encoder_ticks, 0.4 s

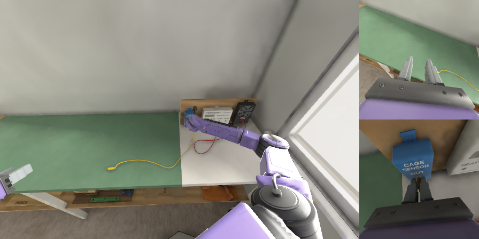R joints 51 62 117 97 6 75 51, 635 -406 78, 66 -33 -67, -45 -89 0, 12. L joints 107 95 81 133 48 54 25, 526 318 282, 84 -17 -52, -20 -98 0, 34. Torso joints 734. Base. Head -29 41. Camera 122 -40 658, 66 -36 -66, -48 -88 0
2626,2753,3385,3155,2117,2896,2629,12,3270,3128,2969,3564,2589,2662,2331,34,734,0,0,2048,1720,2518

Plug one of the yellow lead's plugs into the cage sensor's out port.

2634,2729,3385,3108,2117,2869,2623,0,3269,3119,2967,3559,2586,2662,2334,34,734,0,0,2048,1721,2518
